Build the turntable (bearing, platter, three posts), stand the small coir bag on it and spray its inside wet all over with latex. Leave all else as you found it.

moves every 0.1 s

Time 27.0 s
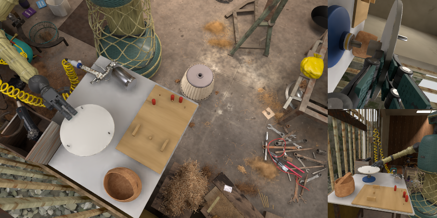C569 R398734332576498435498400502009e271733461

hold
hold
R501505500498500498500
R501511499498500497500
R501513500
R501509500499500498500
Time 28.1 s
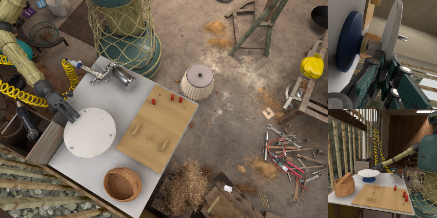C569 R397744331576496435496400502009e277746466

hold
hold
hold
R503499500500500500521
hold
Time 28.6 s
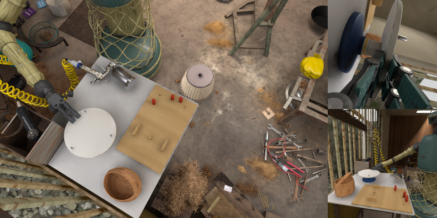C569 R398744331576497435497400501015e277745465

R501500500499500500500
R500501501
hold
hold
hold
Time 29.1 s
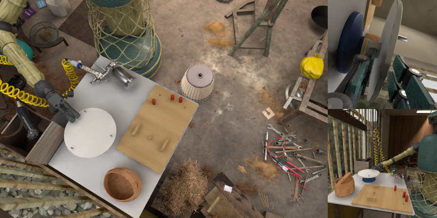C569 R398744331576496435497400502030e277746465

hold
R499501501
hold
hold
hold
R487501512
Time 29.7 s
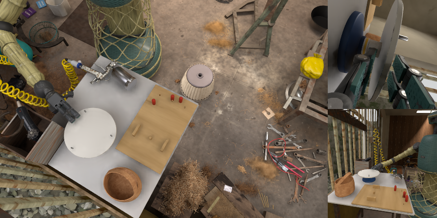C569 R397745332576496435497400502030e277747465

R475499523
R475485523503501499500
R486472515506502497500
R498472508508503496500
R505479506510504496500
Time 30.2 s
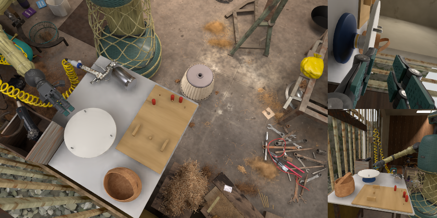C569 R390735340573499432492401493030e265733471

R508483506511505496500
R512484506512506496500e497459473
R517486508513505495514
R524487509514506495500
R530488510515507495500e513476466
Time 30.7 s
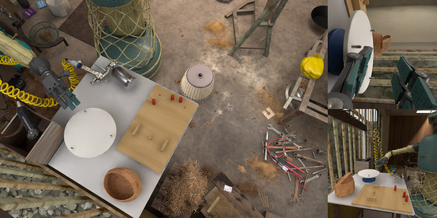C569 R400726344564512424480407468044e262710457

R537489512516507494500e519482463
R541491514517506494500e524488461
R544493514516506494500e530494459
R547495515516507494500e535500458
R550497515516507494500e541504457
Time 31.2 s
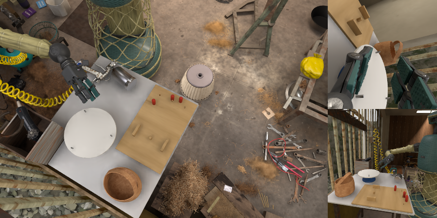C569 R422723350558526423465422448044e273707442

R551499515516507494500e545507458
R552501514516507494500e549509459
R551502514516507494500e552511462
R550504513516507494500e552512466
R549505513516507494500e553513470
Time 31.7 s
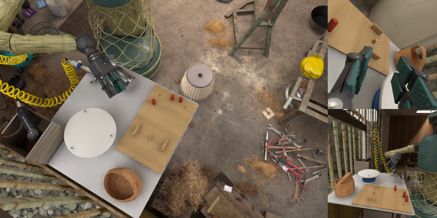C569 R449724357552543426449446433044e298711422

R548507513516507494500e553514474
R545508511516507494500e552513478
R541510510516507494500e547514483
R537511509516508494500e544515487
R533512507516508494500
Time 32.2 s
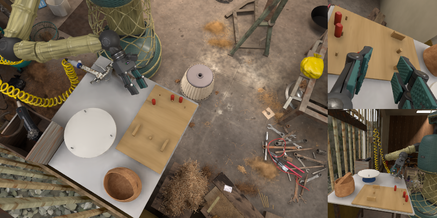C569 R472729363548559435435475428044e324718411

R528512505515507493500
R522513503515507493500
R515513501516507494500
R509510501512505496500
R504505501505502498500
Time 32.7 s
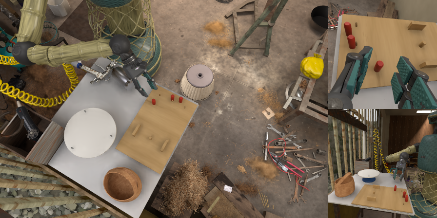C569 R481735363548570446426500433044e337724409

hold
hold
R505512494e505510503
R510524488e510516505
R511529487
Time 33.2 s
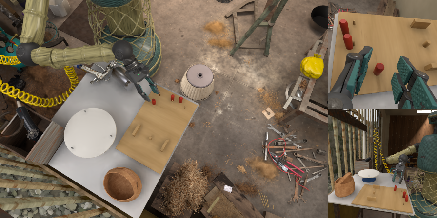C569 R484742360548570447426500433044e339727410

R510526488499500499500
R508521491
R507518493
R505510497500500500500
hold
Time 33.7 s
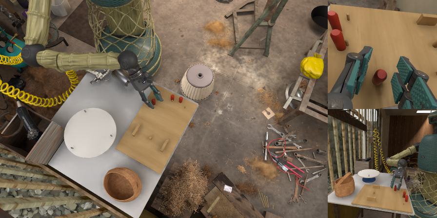C569 R488751355548569446426500433044e343731412

R500499501
R500500501500500500465
R500500501
R500500501
hold
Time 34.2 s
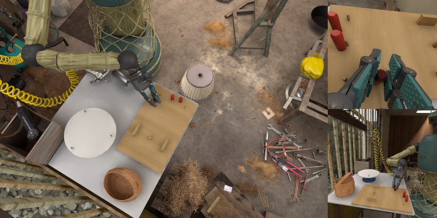C569 R487750355548569446426500433017e343731412

hold
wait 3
R499486501500501500500
R497473499500503500500e504491494
R486468490500507500500e501489494
R474471480500511500500e494488496
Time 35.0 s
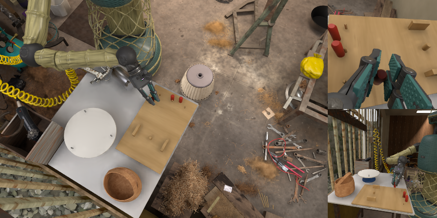C569 R485741353546569444422500437017e343728410

R465474473500512500500e487487498
R462479472500510500500e484489499
R461483470499509500500e482490500
R461485470499508501500e482491501
R460486470500507500500e483491502
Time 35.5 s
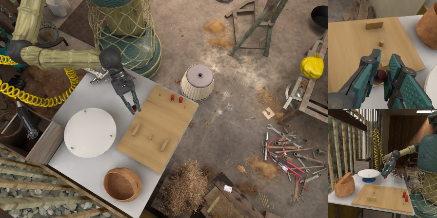C569 R465730337535569436412500452017e333720409

R460487470500506500500e483492503
R460488469500506500500e485494503
R460490469499507500500
R460491470499507500500
R460491469500507500500
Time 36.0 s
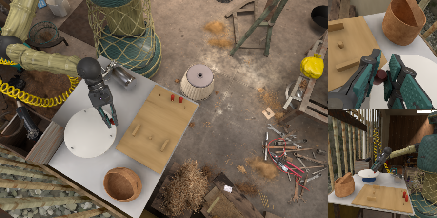C569 R443724320527569433407501463017e321715411

R460492470500507500500e492494501
R459493469500507501500e493497502
R459494469499507500500
R459495469499508500500
R459498469500508500500
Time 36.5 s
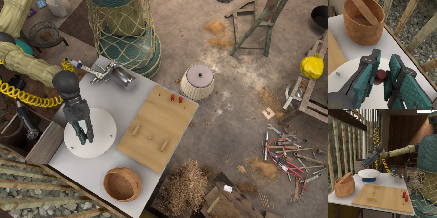C569 R420720302518569430403501476017e314711413

R460501469500509500500e503499498
R464509473499512500500e509505497
R469515478499514500500e512506496
R483511488499509501500e513504495
R495504497e512505496
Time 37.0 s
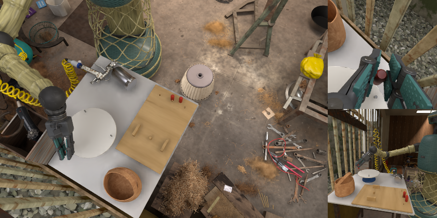C569 R403724288504569428400501495017e313710413

R501501502500501500500e511504496
hold
hold
hold
hold
R502499501
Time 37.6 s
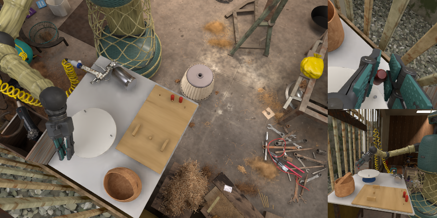C569 R403725288504569428400501496017e314711413

hold
hold
hold
R497503515
R494507526
R494508520
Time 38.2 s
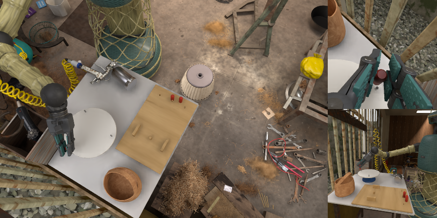C569 R402726294503569427400501496017e310712415

R498509507
R500511500
R501510501
R500509502
R500509501
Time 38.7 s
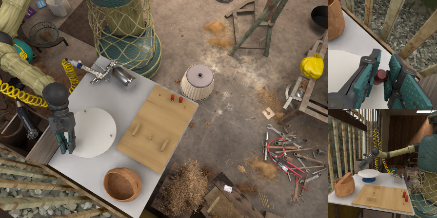C569 R401731295504569428400501496017e308714417

hold
hold
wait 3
R500500501
hold
hold
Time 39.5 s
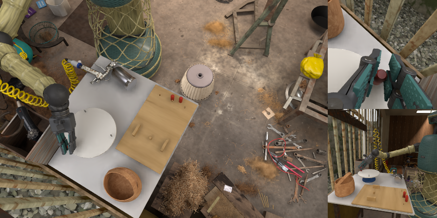C569 R401732295504569428400501496017e308715417

R500500501500500500519
hold
hold
hold
hold
hold
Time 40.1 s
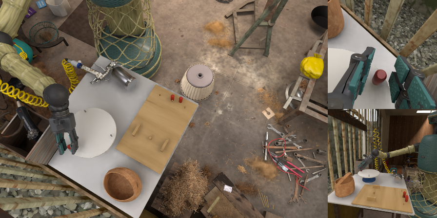C569 R401732295504569428400501496036e308715417

R500485510500499500500e504500498
R502472520500498500500e499496499
R509472523500492500500e496494500
R518481521500485500508e497495500
R529489523500482500500e502499499
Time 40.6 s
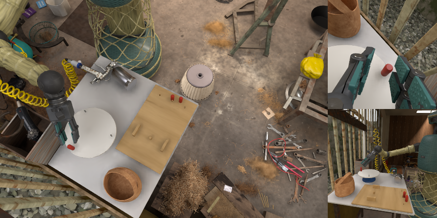C569 R406721305515569429402501481043e304712418

R539492527500482500500e509503496
R546495530500484500500
R548497530500486500500
R546500529500487500500e520506491
R546501528500488500500e522508491
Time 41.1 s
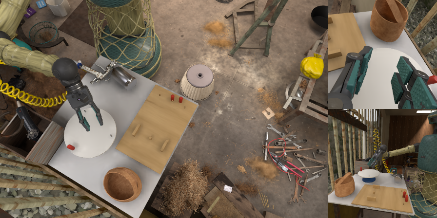C569 R430719320533569435411500455044e308712416

R547503528500489499500e523508491
R547503527500489499500e526507490
R548503527500489500500e527508490
R548504528500489500500e528507490
R547505527500489500500e528507491
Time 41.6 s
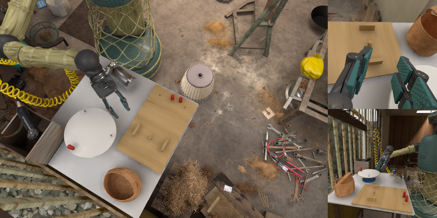C569 R456721335546568443422500438044e320715412

R546505526500489500500e529508492
R547506526500489500500e531508492
R547507526500489500500e531507492
R547508526500489500500e531507493
R547508526500489499500e532507494
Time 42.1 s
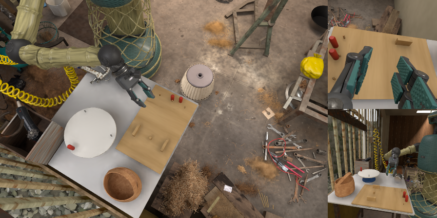C569 R481724348556568453436500423044e335717407

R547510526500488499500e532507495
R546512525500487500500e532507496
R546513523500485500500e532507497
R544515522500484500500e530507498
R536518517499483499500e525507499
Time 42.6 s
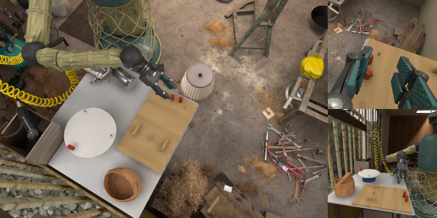C569 R506731360567568470459500409044e351719405

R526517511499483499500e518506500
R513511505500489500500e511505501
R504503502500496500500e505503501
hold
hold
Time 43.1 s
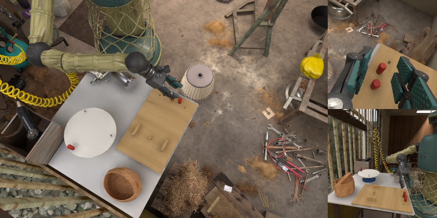C569 R511735362570568479471500404044e356720405

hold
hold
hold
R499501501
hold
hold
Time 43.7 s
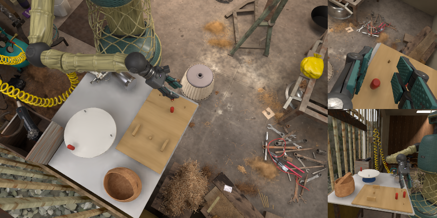C569 R511735362570568479471500404044e355721405

hold
R499500500500508500500
R498500498500515500500
R498500497500518500500
R498500496500519500500e511511503
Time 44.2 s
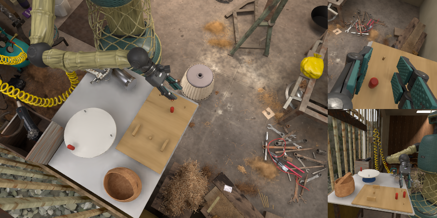C569 R510735361564568464451500413044e357721405

R497500496499519500500e513511503
R497500497499519500500e514510503
R498499497500519500500
R498500497500519500500
R498500496499519500500
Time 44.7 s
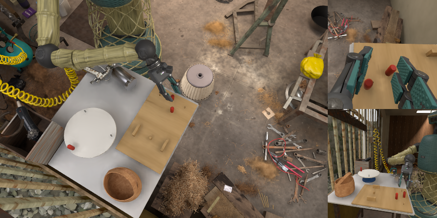C569 R509735358548568444424501435044e364725406

R497500497499519500500
R497500497500519501500e522506503
R497501497500519501500
R497501497500519500500
R497500498499518500500
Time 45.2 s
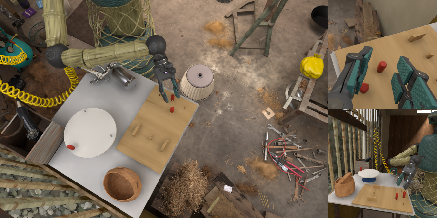C569 R507735356526568431406501465044e374727407

R498500499499511501500
hold
R500501501
R500501501500500500500
hold
hold
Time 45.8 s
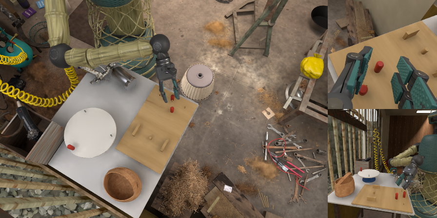C569 R507735355521567429404500471044e378727407

R498500499500492500500
R497500497500484500500
R495500496500481500500e472503500
R495500497500481500500e473502500
R495500497500481499500
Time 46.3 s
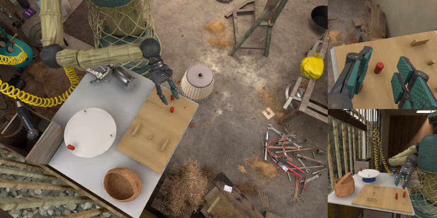C569 R505735354538568437415500448044e367727407

R495500496500481499500
R495500496500481500500
R496500497500480500500
R496500497501480500500e481495500
R495500497501481500500
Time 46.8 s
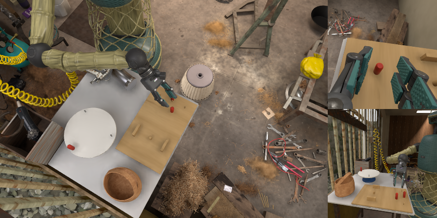C569 R503735351558568455438500421044e354723406

R495501497500481500500
R497503497500481499500
R500507495500482500500
R504513495500484500500e507503500
R512523495500490500500e516513503
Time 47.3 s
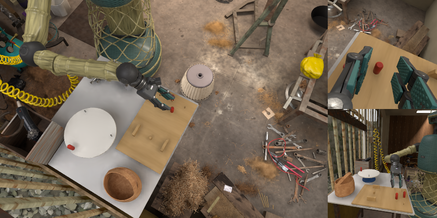C569 R502738348570567476468500405044e350719405

R518530495
R518528496
R513522497
R507512500
hold
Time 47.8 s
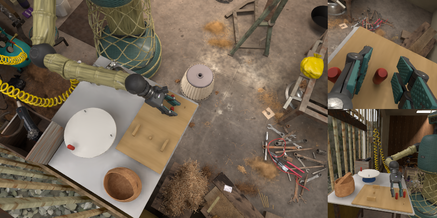C569 R510751346571567478471500404044e358724406

R500500501
hold
R500500501500500500465
hold
hold
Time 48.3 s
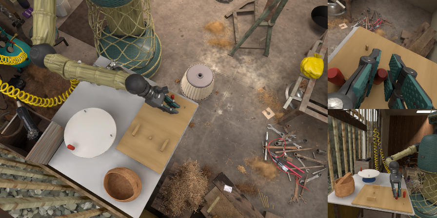C569 R510751346571567478470500404017e358724406

hold
hold
hold
R499487501500501500500
R498474500500503500500
R490468495500508500500e499489496
